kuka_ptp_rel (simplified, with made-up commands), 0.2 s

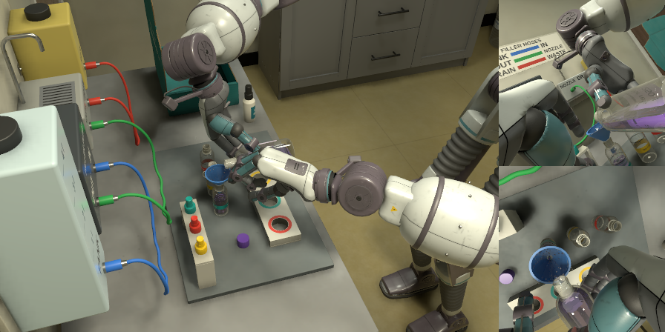R joints 80 24 -69 81 90 -102 117, 648 33 153, -58 64 -50, 6 -58 -81, 46, tips 22 25 153, 30 91 154, 6 91 155. L joints 31 43 -33 114 24 -18 21, 689 106 137, 55 -40 -73, -62 39 -68, 20, tips 22 -30 153, 23 -87 154, 9 -54 93. Torso joints 517. Base. Camera 890 853 901, -20 -71 -67, -96 29 -2

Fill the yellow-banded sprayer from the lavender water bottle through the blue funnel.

R: PTP_REL {A1 -0.04, A2 0.12, A3 -0.06, A4 0.40, A5 -0.43, A6 0.30, A7 0.12}
R: GRIP(31.0)
L: GRIP(19.9)
